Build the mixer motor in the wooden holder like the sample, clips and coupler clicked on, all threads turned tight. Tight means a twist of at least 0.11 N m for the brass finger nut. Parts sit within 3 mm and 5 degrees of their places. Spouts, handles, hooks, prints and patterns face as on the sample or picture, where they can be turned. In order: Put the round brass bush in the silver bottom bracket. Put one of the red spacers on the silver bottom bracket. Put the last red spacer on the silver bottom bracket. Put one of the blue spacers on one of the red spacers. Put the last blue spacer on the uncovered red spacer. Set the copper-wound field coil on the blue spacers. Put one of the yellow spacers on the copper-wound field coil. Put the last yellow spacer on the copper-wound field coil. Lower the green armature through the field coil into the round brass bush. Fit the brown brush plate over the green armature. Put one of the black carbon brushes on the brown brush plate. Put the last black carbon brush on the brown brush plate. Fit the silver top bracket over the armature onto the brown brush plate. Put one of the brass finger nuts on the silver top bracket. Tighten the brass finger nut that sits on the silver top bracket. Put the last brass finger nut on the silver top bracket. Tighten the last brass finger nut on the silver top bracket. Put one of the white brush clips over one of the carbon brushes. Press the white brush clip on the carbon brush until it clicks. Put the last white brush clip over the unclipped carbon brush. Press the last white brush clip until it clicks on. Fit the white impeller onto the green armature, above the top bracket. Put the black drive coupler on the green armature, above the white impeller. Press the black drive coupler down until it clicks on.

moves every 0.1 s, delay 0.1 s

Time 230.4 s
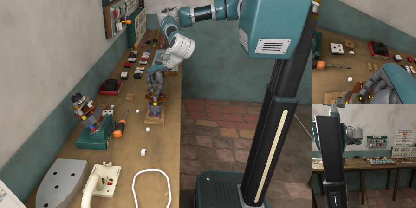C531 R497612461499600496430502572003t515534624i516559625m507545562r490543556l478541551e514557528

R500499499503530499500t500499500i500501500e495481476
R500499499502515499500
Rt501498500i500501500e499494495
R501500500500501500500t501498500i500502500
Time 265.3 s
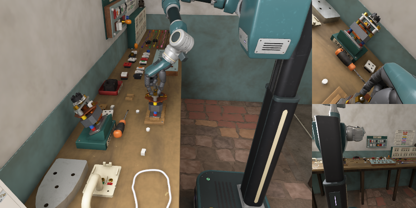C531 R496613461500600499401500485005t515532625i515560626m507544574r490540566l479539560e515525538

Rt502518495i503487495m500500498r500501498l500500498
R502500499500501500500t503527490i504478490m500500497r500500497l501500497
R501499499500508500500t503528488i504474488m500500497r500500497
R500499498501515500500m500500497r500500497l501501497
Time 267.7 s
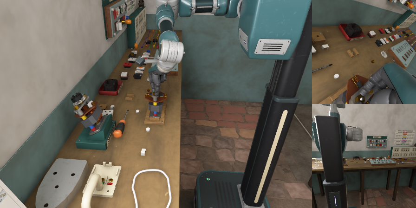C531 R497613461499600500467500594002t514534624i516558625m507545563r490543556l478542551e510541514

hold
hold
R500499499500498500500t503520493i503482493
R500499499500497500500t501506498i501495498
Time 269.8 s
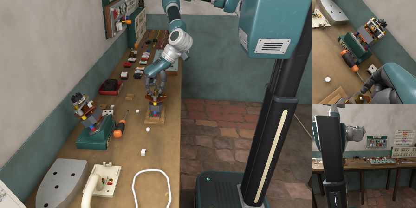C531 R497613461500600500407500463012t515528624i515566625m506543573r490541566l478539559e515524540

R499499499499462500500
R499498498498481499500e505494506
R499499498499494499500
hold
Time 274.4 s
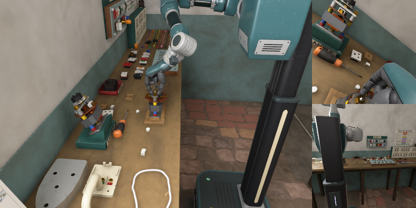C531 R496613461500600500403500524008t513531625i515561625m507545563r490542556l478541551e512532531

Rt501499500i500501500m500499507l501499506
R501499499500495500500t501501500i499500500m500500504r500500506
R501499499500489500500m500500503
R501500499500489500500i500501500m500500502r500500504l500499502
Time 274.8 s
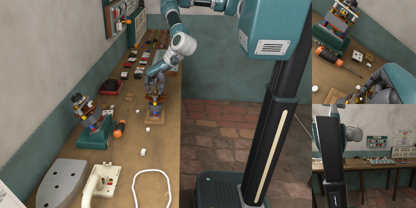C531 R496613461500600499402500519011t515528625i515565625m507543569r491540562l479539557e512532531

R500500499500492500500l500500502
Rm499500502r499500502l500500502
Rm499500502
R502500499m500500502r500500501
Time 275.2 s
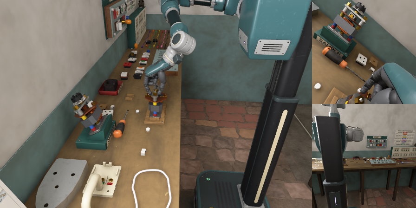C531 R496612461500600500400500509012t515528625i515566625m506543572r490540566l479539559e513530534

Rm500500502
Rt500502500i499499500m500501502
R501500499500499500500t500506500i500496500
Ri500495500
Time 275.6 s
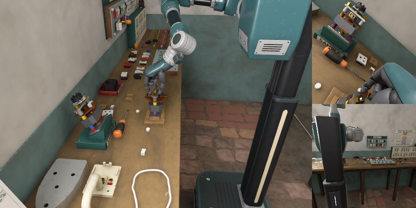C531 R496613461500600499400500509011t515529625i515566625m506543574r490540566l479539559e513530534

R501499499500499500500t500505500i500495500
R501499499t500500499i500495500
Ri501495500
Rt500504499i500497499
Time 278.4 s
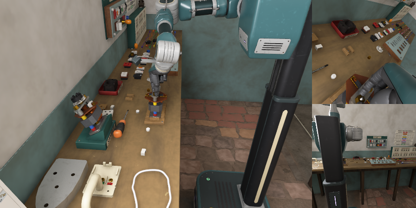C531 R496613461499600499476500597002t513535624i517558625m506545562r490543556l478542551e511545514

hold
R501500500t508524490i502478490
R501500500500498500500t503510497i500491497
R501500500500497500500t499500500i498500500
R499500499500497500500t498499500i496501500
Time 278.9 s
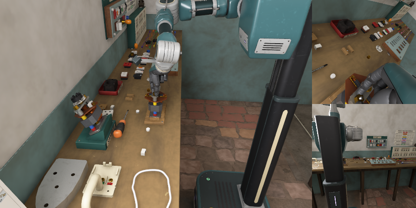C531 R497613461499600499476500597002t515535624i521558625m506545562r490543556l478542551e511545514

Rt500499500i499502500
Rt501498500i500502500
Rt501496500i500504500m500500501
Rt501494500i499506500m500499505r500499502l500499501
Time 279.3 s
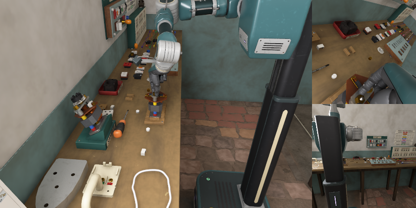C531 R496613461500600499473500596006t513532624i517561626m506545562r490543556l478542551e510545515

Rt501496500i498504500m500499506r500498506l501498505
R501499500500499500500t501499500i498501500m500500506r500498504l501497505
R501500500500482501500m500501504r500498506l501498505e499487505
R500500500500461501500m500500502r500499505l500500503
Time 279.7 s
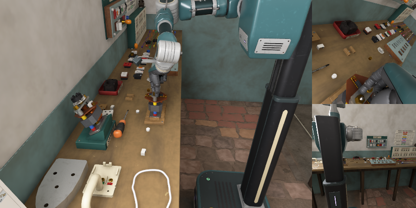C531 R496613461500600499473501596013t514527624i516566626m506544568r490541560l479540555e510545515

R501499500501449500500m500500502r500499505l500500503
R501499500501447500500m500500502r500500502
R501499499500447500500m500500502r500500501
R501499499500448500500m500500502l500500501
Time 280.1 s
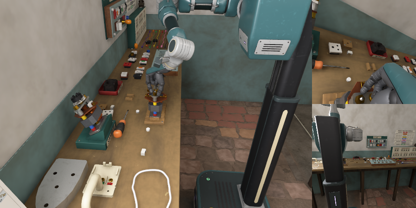C531 R496613461499600500419500558012t515528624i515565626m507545571r490540566l478539559e511535522

R501499500500462500500
R501499500500481500500
R500500498499494500500m500499501
R500500498
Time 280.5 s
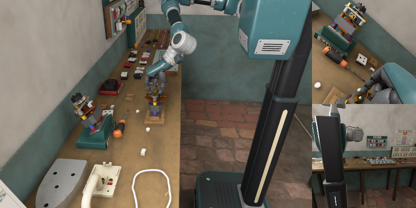C531 R497612462499600500400500506012t515528624i515565626m507544573r490540566l478539559e513529534

hold
hold
hold
R501500499500499500500t500502500i500498500
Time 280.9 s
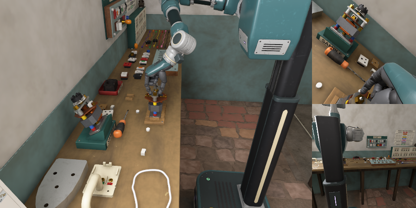C531 R496612461499600499400500505012t515528624i515565626m507543574r490540566l478539559e513529535

R500500499500498500500t500505500i500494500
hold
Rt500504500i500494500
Ri501494500
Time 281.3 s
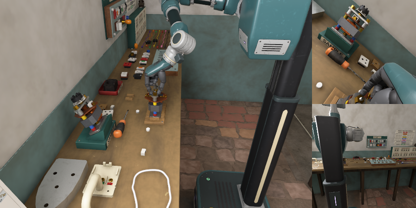C531 R496612461500600499400500503006t515532624i515560626m507543574r490540566l478539559e513529535

Rt501505499i501494498
Rt502515495i503485494m500500498r500500498l501500498
Rt503525490i505476488m500500497r500500497
Rt503528488i505474487m500500497l501501497
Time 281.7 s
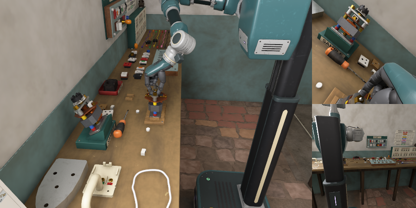C531 R496613461500600499400500504003t515533624i516558625m507544573r490540565l479539558e513529535

R501499499501501500500i505473487m500500497r500500497
R502499499501507500500m500500497r500500497l500500498
R501499499500514500500m500500497r500500497l500500498
R501499499500518500500m500500497r500500497l500500498
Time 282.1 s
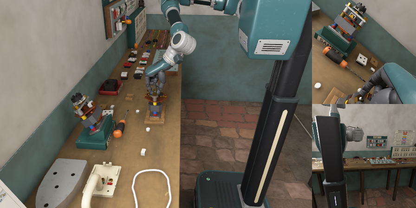C531 R496613462500600499401500511002t515534624i517558625m507544569r490540561l479540556e513529534

R501499499500519500500
R501500499500519500500t505527489m500500497r500501497l500501498
R502499499500519500500
R502499500500519500500t508527489m500500497l500501498
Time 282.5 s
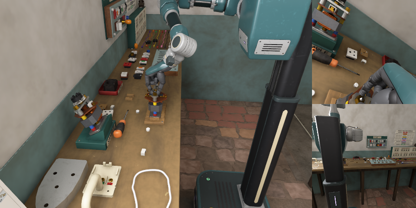C531 R496613461499600499408500538001t511534624i517557625m507544565r490541558l479541553e512532528

R502500500500518500500t509527489m500501498r499501499
R502499500501518500500
R502499500501519500500t512527489r500501499l500501499
R502499500500519500500
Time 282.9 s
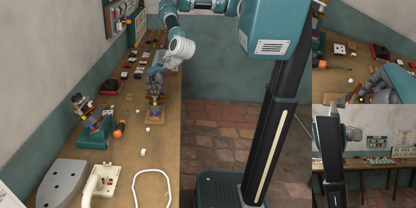C531 R496613461499600499421500562001t509535623i518557625m507545563r490542557l478541552e511535523

R502499500500518499500
R501499500500513499500t514527488r499501499
R501499500500509500500
R502499500500507500500
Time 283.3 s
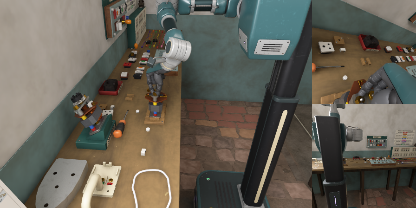C531 R496613461500600499437500578001t509534623i518557625m507545563r490542556l478542551e510538519

R502499500500506500500t515528488i503475487
R501499500500506500500e499497496
R501499500500507500500
R501499499500512500500
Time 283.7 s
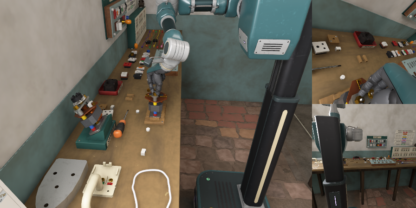C531 R496613462499600499445500584002t510534624i518556625m507545563r489543555l478542551e510539518

R501499499500516500500t516528488i503475488
R501499500500513500500
R501499500500509500500
R501499499500507500500t517528487
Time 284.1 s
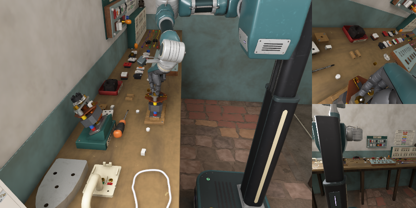C531 R496613462499600499461500592002t511534624i518557625m507545563r489543555l478542551e510540515

R501499499500507500500
R501499499500506500500
R501500499500500500500
Rt518529487
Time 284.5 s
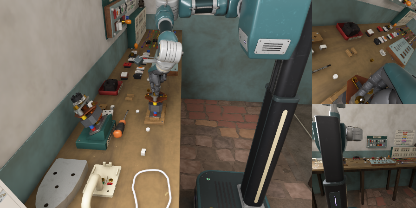C531 R496613462499600499469500595002t511534624i518557625m507545563r489543555l478542551e510542514

hold
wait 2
R501499500500499500500t516526489i503476489
R501499500500497500500t508512497i501489496
R501499499t499500500i500501500
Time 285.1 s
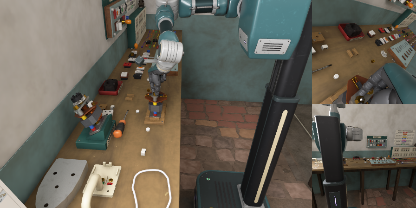C531 R496613462499600499465500594002t512534624i517557625m507545563r489543555l478542551e510541515

Rt500499500
R501499499t501499500i500502500
Rt502498500i500502500
Rt501497500i500503500
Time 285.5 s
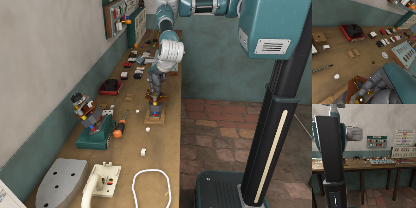C531 R496613462499600499464500593006t510532624i518559626m507545563r489543555l478542551e510541515

Rt502494500i498507500m500499505r500499504l501498503
R501500500t503496500m500498507l501497504
R501500501t503498500m500499507r500498507l500499504
Rm500500503r500499504l500499502
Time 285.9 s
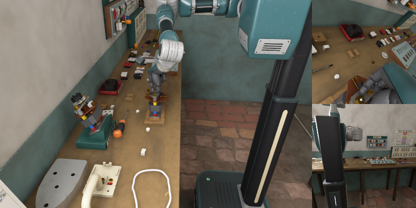C531 R496612462499600499464500593013t513527624i516566626m507543567r490541559l478540553e510541515

Rm500500502l500500502
Rm499500502r500500502
Rl501500502
R500496500m500500502r500500502e499493499
R500489501m500500502r500500502l501500502
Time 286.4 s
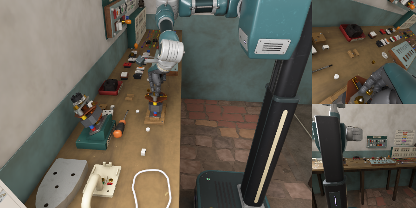C531 R496613462499600499464500593014t515526624i516567626m506543572r490540564l478540557e510541515

R495488510m500501502e501471505
R486493526500499500500e502468516
R479501538500498500500t500499500l500499501e503482528
R477509544500498500500
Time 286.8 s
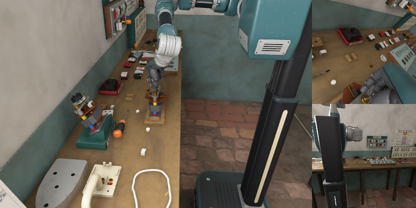C531 R493609467499600499463501593018t514522625i516567626m506544574r490540566l479540559e511531518

R475514547500498500500t501507499
R478513544501497500500
R483513543501497500500t500501500
R490514545500497501500i499500500
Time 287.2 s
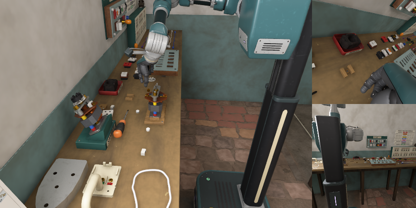C531 R483614486500600499460501592015t515526624i516567626m506544574r490540566l478539559e513530534

R498514547500497501500
R505514547
R511515546501498500500
R514516545501497500500
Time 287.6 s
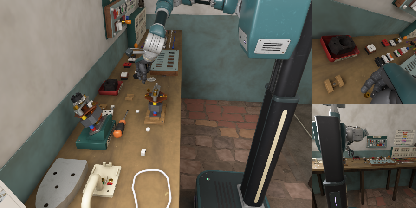C531 R481620507499600499456501590015t515526624i515568626m506544574r490540566l478539559e518530550

R514517540500497500500e522512538
R513520533500498500500e520517532
R509520522e512514518
R504517509e504511506
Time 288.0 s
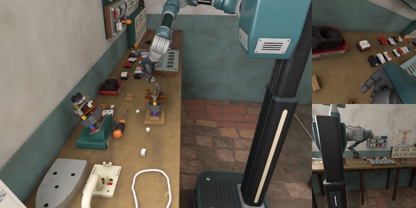C531 R487628524499600499453501588015t515526624i515568626m506544574r490540566l478539559e527535565

R501511500
hold
hold
hold
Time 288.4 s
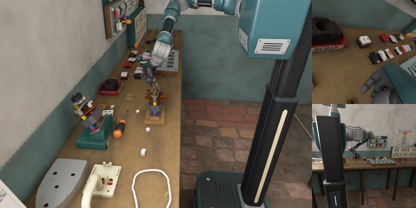C531 R487633527499600500453500588015t515526624i515568626m506544574r490540566l478539559e528538566

R501506499
R500513499
R500516498
R500515498t500502500i500497499
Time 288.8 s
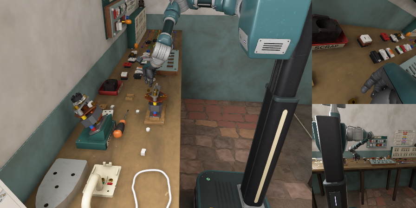C531 R488636527500600500453500588015t515526624i515568626m506544574r490540566l478539559e527540565

R501514498i500495499
R501511499t501506499i501492498m500500498r500500499l501501499e501512500
R501506499t500499500i500501500m500499500r500500501l501500500
Rt500503499i500498499m500500499r501500500
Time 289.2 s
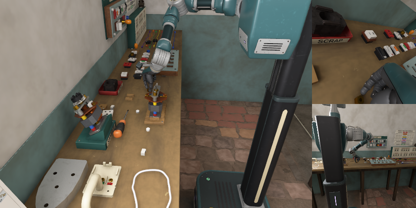C531 R487642527499600500453500588010t515529624i515563625m506544574r490540566l479539559e527545564

R501499499t500499501i500502501m500500501r500500501l500500501
Rt500501500i500499500r500500499
Rt500505499i500495499m500500498r500500498l500501498
Rt500503500i500497500m500500501r500500501l501500500
Rt500503501m500500501r500500501l500500501
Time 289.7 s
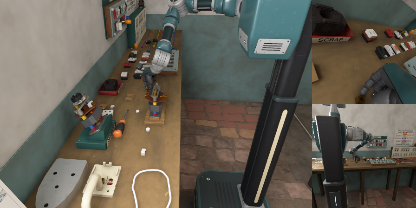C531 R487642527499600500453500588007t515531624i516562625m506543573r490540565l479539559e527545564

Rt500499500i500502500l500500501
Rt500504499i500496499m500500499r500500498l500500499
Rt501511497i502489497m500500497r500500497l501500497
Rt501512497i502488497r500500497
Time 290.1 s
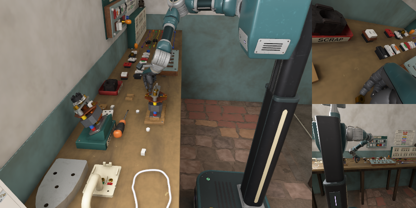C531 R487642527499600500453500588005t515532624i516561625m506543574r490540566l479539559e527545564

Rm500500497r500500497l501500497
Rt501511497m500500497r500500497
Rm500500497r500500497l500500498
Rm500500497r500500497l500500498
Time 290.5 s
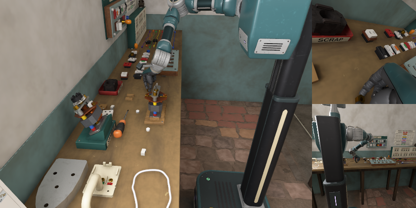C531 R487642527499600500453500588003t515534624i516559625m506544570r490540562l479539556e527545564

hold
R501498499m500500497r500501497l500501498
R501492499
R500483498m500500497l500501498
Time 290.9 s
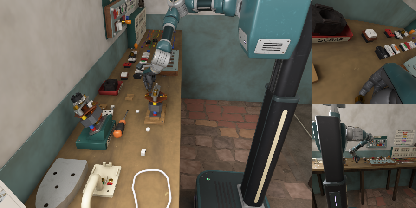C531 R487642527499600500453500588003t515534624i516559625m507544567r491540559l479540553e527545564

R497472492500495500500
R494466484500490500500m500501498r499501499l500501499
R492468477500486500500
R490475473500483500500
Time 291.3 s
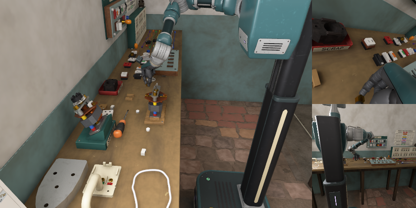C531 R486632524499600499447500585003t515534624i516559625m507544564r490541557l478541552e527539565

R489479472500481500500r500502499
R491480472500482500500
R495481472500482500500
R499481472500482500500
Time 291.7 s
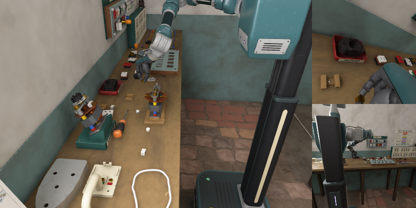C531 R481622512500600499426500568003t515534624i516559625m507545563r490543556l478541551e525532562

R506481471500482501500
R512480470500482501500
R519481470500482500500
R523481469500482500500
